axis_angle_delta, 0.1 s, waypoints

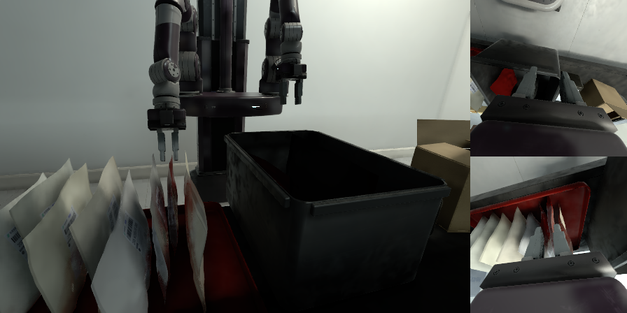R 435 -270 182, 36 -1 -93, 4 100 0, 22. L 286 152 310, 20 0 -98, -1 100 0, 47. Camera 1060 -272 394, -91 27 -32, 27 96 3

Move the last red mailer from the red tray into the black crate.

right position: 2.5 0.0 -0.6; rotation: -0.17 -0.72 0.68 0.8; gripper: 1.8
left position: 0.0 0.0 0.0; rotation: 0.69 0.55 0.47 0.1
